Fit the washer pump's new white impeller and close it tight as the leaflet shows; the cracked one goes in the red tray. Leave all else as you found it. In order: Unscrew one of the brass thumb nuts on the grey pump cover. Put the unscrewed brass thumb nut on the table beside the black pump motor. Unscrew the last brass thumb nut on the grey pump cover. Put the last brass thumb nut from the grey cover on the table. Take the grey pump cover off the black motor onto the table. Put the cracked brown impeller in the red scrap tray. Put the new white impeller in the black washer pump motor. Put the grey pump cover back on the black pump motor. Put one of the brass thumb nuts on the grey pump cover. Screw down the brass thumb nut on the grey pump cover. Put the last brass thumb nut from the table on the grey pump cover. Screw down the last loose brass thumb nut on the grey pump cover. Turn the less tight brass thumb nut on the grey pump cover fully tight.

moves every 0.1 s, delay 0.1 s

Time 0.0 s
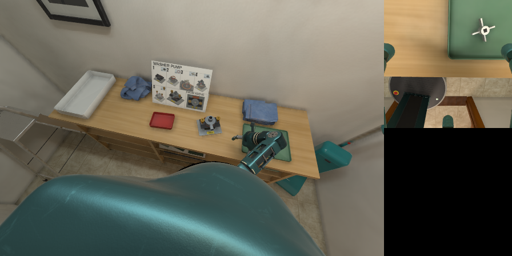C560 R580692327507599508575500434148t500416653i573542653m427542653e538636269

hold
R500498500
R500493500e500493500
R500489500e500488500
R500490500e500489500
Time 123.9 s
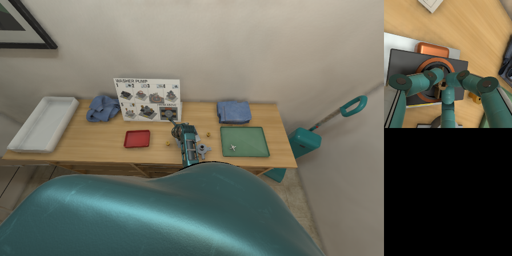C560 R493699361525580554595470500009t500484653i505503649m486508652e504644264

R501487499t500511495i496498498m510494495
R501485499t500511494i495497497m511493494
R500489500t500509496i498499499m508494496
Rm509494495
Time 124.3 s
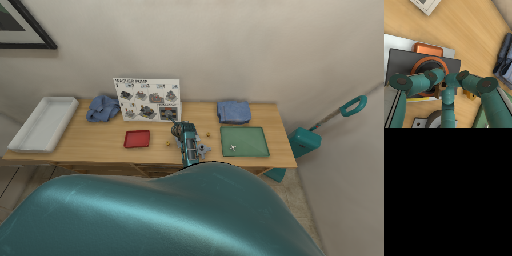C560 R493693360525580554595470500007t500485653i504502649m486508652e504644264

Rm509494495
Rm509494495
R500500500500499500500
R493498499500497500500m508494495
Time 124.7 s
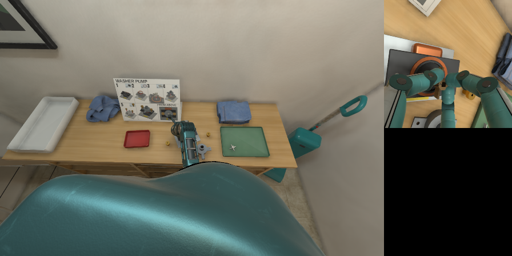C560 R493693360525580554595470500008t500485653i504503649m486508652e504644264

R484497498500494500500m508494495
R472497498500493500500m508493496
R462498498500493500500m508493496
R454498497501492500500m508493496
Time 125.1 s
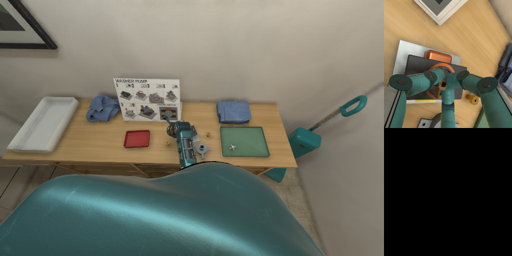C560 R487692360521580556595470507008t500485653i504503649m486508652e503644264

R450498497501490500500m509493495
R448499496500488500500m509493495
R448499496500488500500t500510495i497498498m510492494
R449499496501489500500t500509496i498499499m508493495
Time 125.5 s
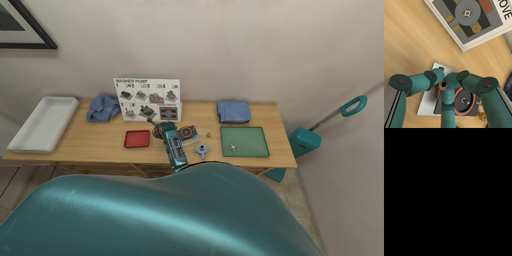C560 R463691359513579559592469522008t500485653i504503649m486508652e498643267

R449498497501489501500t500510495i497499498m510492494
R449498497500489501500t500509496i498499499m508493495
R448498497500488500500t500510495i497499498m510492494
R449499496501488500500t500511495i496498498m511491494
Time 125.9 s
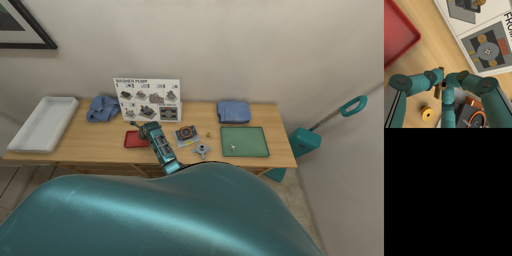C560 R443691358504579561589469534008t500485653i504502649m486508652e490640271

R450499496501489500500t500512494i494497497m512490493
R455498497500490500500i495498497m512490492
R461498497500491500500i495498497m512490492
R470499498500493501500t499511495i497499499m510491494
